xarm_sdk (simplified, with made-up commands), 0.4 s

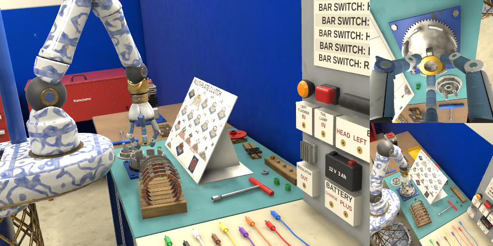R 347 127 894, 0 0 -100, -76 65 0, 37, tips 0 -27 146, 23 13 146, -23 13 146. Base. Camera 131 -1246 1355, 25 93 -28, 96 -28 -9
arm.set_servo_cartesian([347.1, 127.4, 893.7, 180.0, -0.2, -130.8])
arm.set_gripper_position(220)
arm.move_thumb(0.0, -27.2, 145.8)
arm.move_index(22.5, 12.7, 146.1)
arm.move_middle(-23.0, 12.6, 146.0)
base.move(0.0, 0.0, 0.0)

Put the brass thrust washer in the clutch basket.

arm.set_servo_cartesian([347.2, 124.3, 870.1, 180.0, -0.2, -131.1])
arm.set_gripper_position(132)
arm.move_thumb(0.0, -21.4, 144.0)
arm.move_index(14.4, 8.0, 143.2)
arm.move_middle(-15.6, 8.2, 143.0)
base.move(-0.1, 0.0, 0.0)
